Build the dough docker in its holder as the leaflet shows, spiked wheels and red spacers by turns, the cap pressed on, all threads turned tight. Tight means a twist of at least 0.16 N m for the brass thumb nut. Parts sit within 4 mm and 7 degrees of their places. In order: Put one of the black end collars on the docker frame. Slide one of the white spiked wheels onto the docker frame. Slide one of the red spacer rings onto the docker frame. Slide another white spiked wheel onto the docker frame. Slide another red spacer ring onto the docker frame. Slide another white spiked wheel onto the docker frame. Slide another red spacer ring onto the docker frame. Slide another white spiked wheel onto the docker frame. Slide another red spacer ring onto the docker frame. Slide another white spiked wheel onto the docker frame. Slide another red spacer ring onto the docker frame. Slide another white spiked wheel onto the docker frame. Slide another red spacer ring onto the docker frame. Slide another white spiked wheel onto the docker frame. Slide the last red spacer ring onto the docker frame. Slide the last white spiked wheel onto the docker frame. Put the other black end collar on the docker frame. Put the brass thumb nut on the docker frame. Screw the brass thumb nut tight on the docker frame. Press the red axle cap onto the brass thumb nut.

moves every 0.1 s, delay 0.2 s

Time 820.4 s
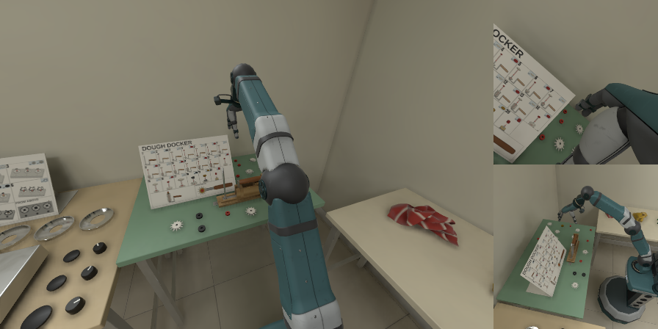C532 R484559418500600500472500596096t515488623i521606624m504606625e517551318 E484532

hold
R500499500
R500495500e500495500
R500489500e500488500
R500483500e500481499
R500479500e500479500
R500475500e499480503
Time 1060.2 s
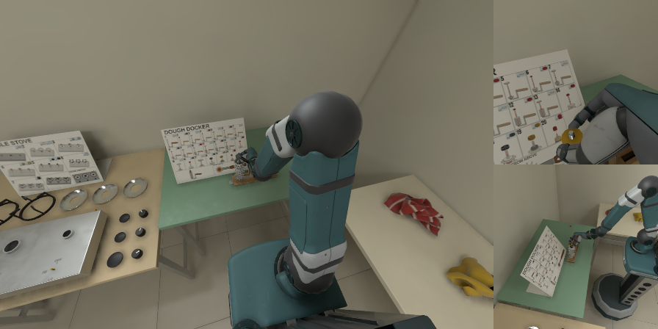C550 R489645385435569532544499590014t516525624i516563625m507545563e526535300 E490550

R494497503495463463500
R493497501500460465500
R493498500504457467500t500501500i500503500m500499505
R494500498510456469500t500501500i500503500m500498507
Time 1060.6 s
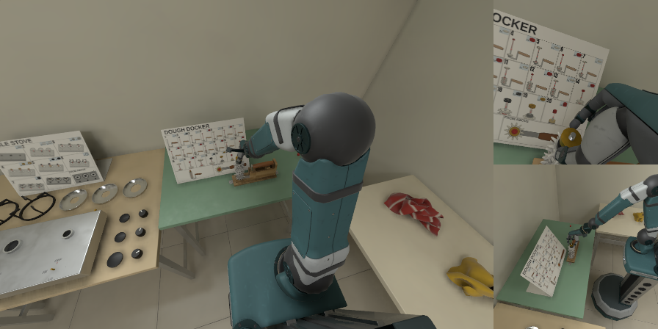C550 R488645386477597500496499600020t515521624i516568625m507545563e526534297 E490550

R494501496514456471500m500498507
R495501494520457473500m500500506
R496502494525459475500
R498504493530464477500
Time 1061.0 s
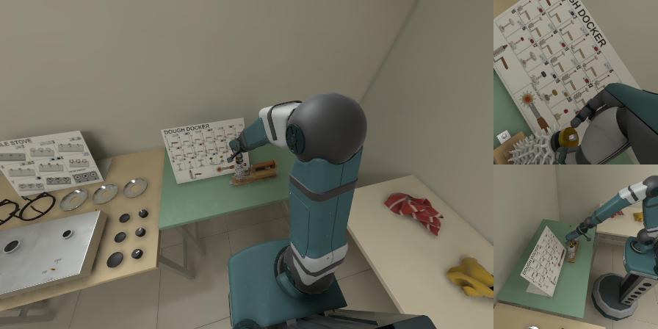C550 R487644386517597514438499578020t515522624i516571625m507543570e524534296 E490550

R500504493532470480500t500505500i500496500m500500502
R500504493529478485500
R500503496521487490500t499500500i500496500
R500501500505497498500t500498500i500496500
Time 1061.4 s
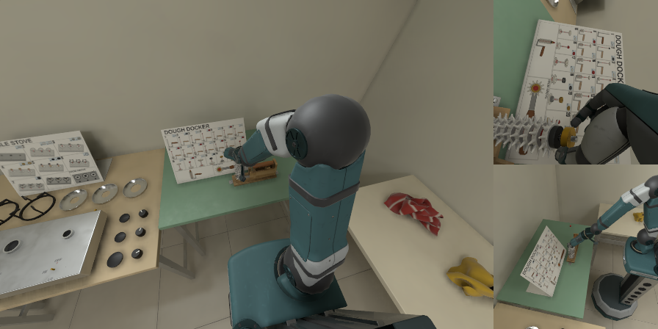C550 R487645385526573563408499539018t515523624i516569625m507543574e523534295 E490550

R500499502489507505500i500496500
R500496505475517512500i499496500
R500496507468525517500t500503500i500498500
R501496507468533521500t501510498i501493498m500501498
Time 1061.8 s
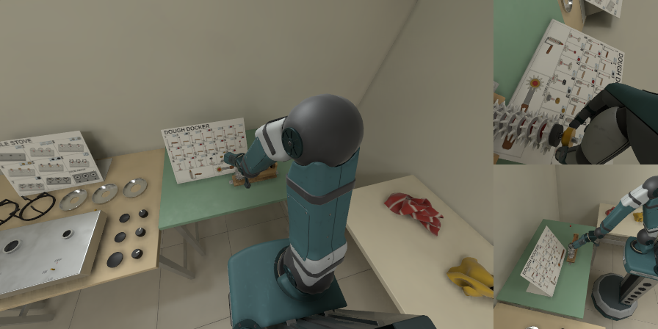C550 R487645385526573564408499539017t515522625i516565625m507543574e524533295 E490550

R502497506472538524500t501516497i502488496m500500497
R504497505477542526500t502517496i502487495m500500497
R505498505482543527500t503517496i502486496m500500497
R505499503488544529500m500500497
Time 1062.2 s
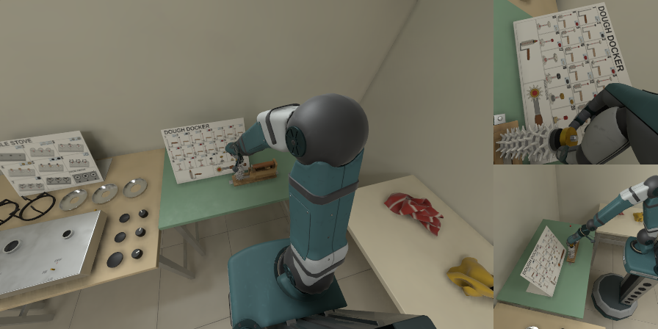C550 R487645385517597515437499578014t514524624i516563625m507543572e524534297 E490550

R506499501492544531500m500500497
R507500499497542533500i502486495m500500497
R508502498502539535500
R507503496508535537500m500500497
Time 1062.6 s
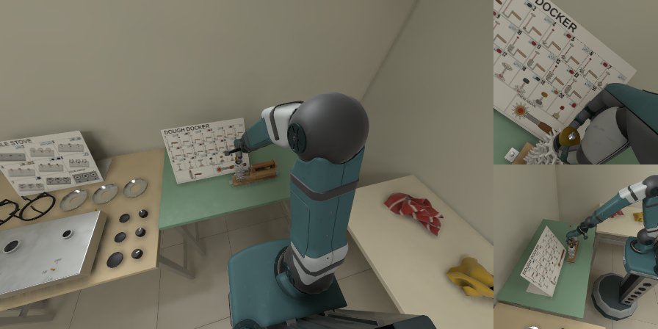C550 R487645386483599498488500599013t513525624i516563625m507544569e525534297 E490550

R506503495511529537500
R505504496512521531500t505516496m500500497
R503503497510513523500
R502501498507506513500
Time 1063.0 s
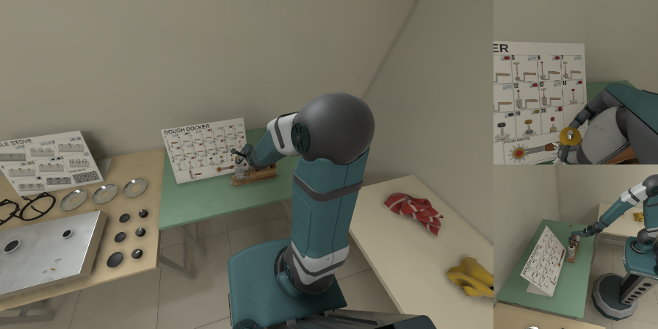C550 R488645385438574528541500591013t513525624i516564625m507544565e526535300 E490550

R501500498503502505500m500501499
hold
hold
R500499500
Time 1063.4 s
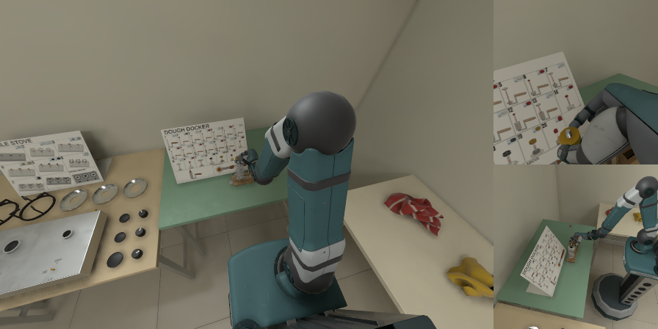C550 R489645385430561538548500588014t514525624i516564625m507544563e525536303 E490550

R500499500499499499500t503511498i501488497
R499498501496496492500t501504499i500496499
R498497502493492484500t500499500i500501500
R496496504490484474500t500497500i501503500
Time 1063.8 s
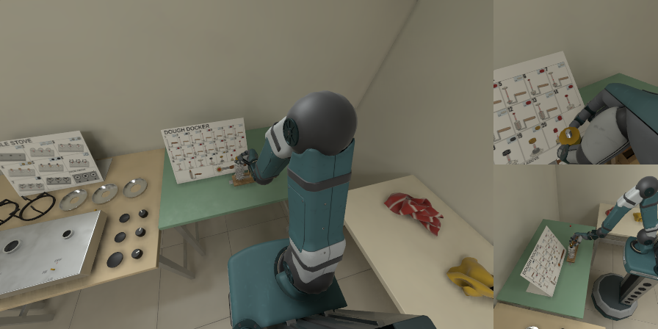C550 R489645385432564536547500588014t514525624i515565625m507545563e525536301 E490550

R495496504489476467500t500496500i501503500
R494496504491469463500
R494497503495463463500t501499500i500503500m500499503
R494498502500459465500i500503500m500499507
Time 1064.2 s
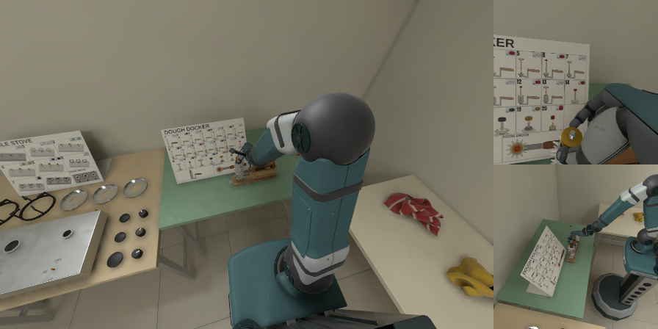C550 R488645386460591508517498599020t514522624i516568625m507545563e526534296 E490550

R494499500505457467500i499503500m500498507
R494499497510456469500m499500506
R494500496515455471500m499500505
R495501494520457473500
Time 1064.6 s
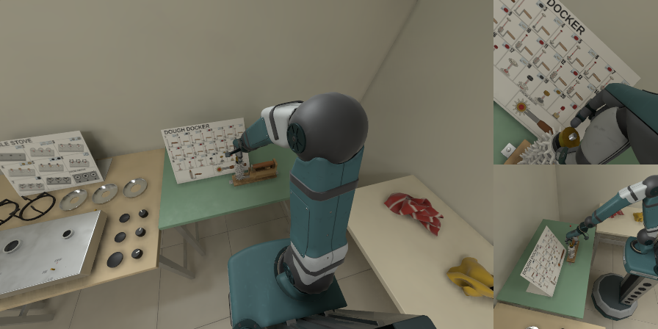C550 R488645386500600501464499593020t515522624i516571625m507543570e525534297 E490550

R497502493525460475500
R498504493530464477500m500501501
R499504493533470480500t500505500i500495500
R500504494529478485500
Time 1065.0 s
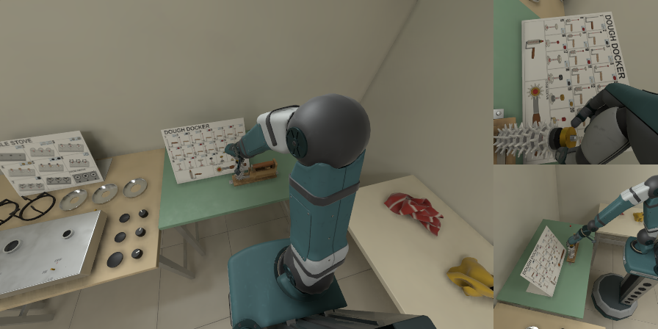C550 R487645385526588540417499556021t515522624i515572625m506543574e524534295 E490550

R500503496521487491500i500495500
R500501499505497498500t500498500i500495500
R500499502489506505500i500495500
R500496506475517512500i500494500
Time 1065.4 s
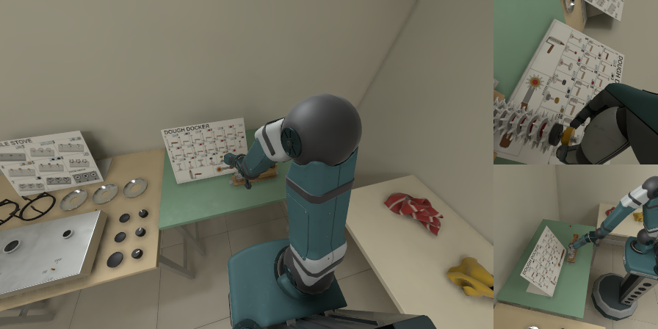C550 R487645384525564573405500532016t515524624i515567626m506544574e523534296 E490550

R500495507468526517500t500504500i500496499
R501496507468533521500t501512498i501492497m500500498
R502497507471538524500t502518496i502487495m500500497
R504497506476542526500m500500497
